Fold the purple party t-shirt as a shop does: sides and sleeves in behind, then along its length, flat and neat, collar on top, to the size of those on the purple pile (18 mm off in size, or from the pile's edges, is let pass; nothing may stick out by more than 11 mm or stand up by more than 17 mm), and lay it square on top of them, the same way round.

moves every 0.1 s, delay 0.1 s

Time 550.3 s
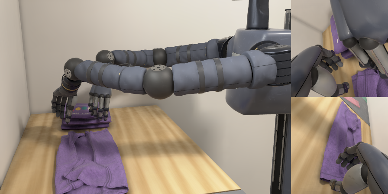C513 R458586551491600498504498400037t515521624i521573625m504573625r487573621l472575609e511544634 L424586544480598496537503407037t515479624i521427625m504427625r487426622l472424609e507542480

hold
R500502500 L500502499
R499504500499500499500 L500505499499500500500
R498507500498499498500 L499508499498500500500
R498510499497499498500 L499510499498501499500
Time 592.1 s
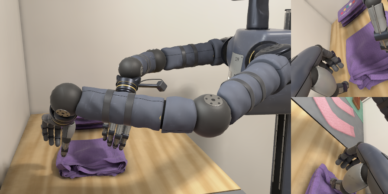C513 R478582473476597495505496400032t515523624i521570625m504570625r488570622l472572609e505539577 L441582464482597517533522408031t515477624i521430625m504430625r487430622l472428609e532550429

R499499501501500498500 L500498503494500499500
L500500502497500499500
hold
R500499501
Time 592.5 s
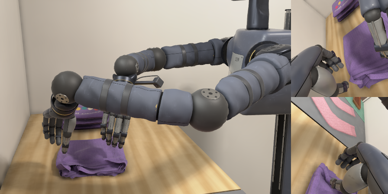C513 R478582474480598496505497400032t515524624i521570625m504570625r488570622l472572609e505538576 L441581466484599507533512406031t515477624i521430625m504430625r487430622l472428609e531548429

hold
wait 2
R500501499t500496500i500504500m500504500r500505500l500505500 L499501500500501500500t500504500i500495500m500495500r500495500l500495500
R501503498t500491500i500509500m500509500r500510500l500510500 L499503500500502499500t500510500i500489500m500490500r500489500l501491500
R501505497501501500500 L498505501501504499500m500491500l501492500
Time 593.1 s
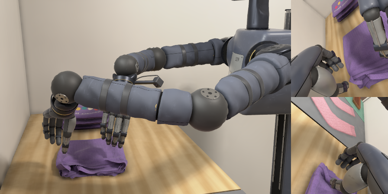C513 R478582474479598496505497400033t515523624i521571625m504571625r488572622l472573609e505538576 L441581466485599507533512406033t515477624i521429625m504429625r487429622l472426609e530548430

R500506496 L497508501502504498500i500495500l500495500
R500508496502501499500 L497510500501504498500
R501509496502500499500 L498511501500504498500
R501510496502500499500 L498511501500503499500l500499500
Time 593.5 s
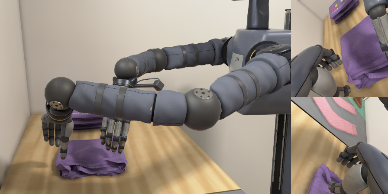C513 R478584472480598498504499400049t515515624i521579625m504579625r488580622l472582609e506539574 L440585466488599510528513405051t515486624i521420625m504420625r487419622l473418609e527549433

R500511498502500500500 L498512500500502498500
R500512499502500500500 L499512499
R500512500 L499512500
R500512500 L500512500500500500500
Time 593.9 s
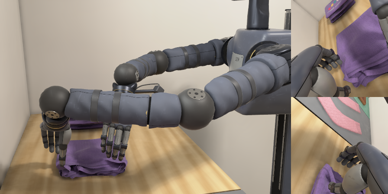C513 R478589471481598501504501400049t515515624i521579625m504579625r488580622l472582609e507541571 L439590466490599510525512404052t515487624i521420625m504420625r487419622l472417609e525550437

R501512500 L500511500
R500512500 L500511500
R500511500 L500511501
R500510500 L500509501
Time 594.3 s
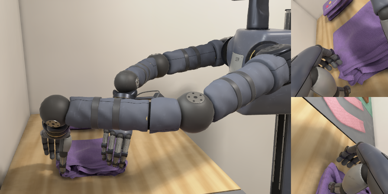C513 R478595471481598501504502400049t515515624i521579625m504579625r488580622l472582609e507544570 L439595466490599510525513404052t515487624i521420625m504420625r487419622l472417609e525552438

R500509500 L500508500
R500507500 L500506500
R500504500 L500504500
hold
